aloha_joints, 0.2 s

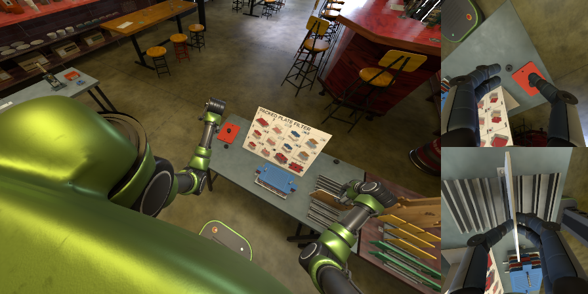R joints 20 16 87 13 -70 158, 586 -384 130, -9 0 -100, -100 -3 9, 0, tips 0 -7 144, 12 7 146, -12 7 146. L joints 14 16 103 -22 -86 -149, 573 385 232, 0 0 -100, 64 77 0, 46, tips 0 32 146, 12 -31 147, -12 -31 147. Torso joints 748. Base. Camera 95 37 920, 47 29 -84, 53 -85 0
[0.244, 0.285, 1.804, -0.388, -1.498, -2.598, 0.36, 0.000, 0.032, 0.146, 0.012, -0.031, 0.147, -0.012, -0.031, 0.147, 0.347, 0.279, 1.520, 0.224, -1.229, 2.753, 0.00, 0.000, -0.007, 0.144, 0.012, 0.007, 0.146, -0.012, 0.007, 0.146, 0.748, 0.000, 0.000, 0.000]

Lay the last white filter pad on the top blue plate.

[0.244, 0.285, 1.804, -0.388, -1.498, -2.598, 0.36, 0.000, 0.032, 0.146, 0.012, -0.031, 0.147, -0.012, -0.031, 0.147, 0.347, 0.280, 1.541, 0.222, -1.251, 2.758, 0.00, 0.000, 0.020, 0.127, 0.012, -0.015, 0.133, -0.012, -0.017, 0.133, 0.748, 0.000, 0.000, 0.000]
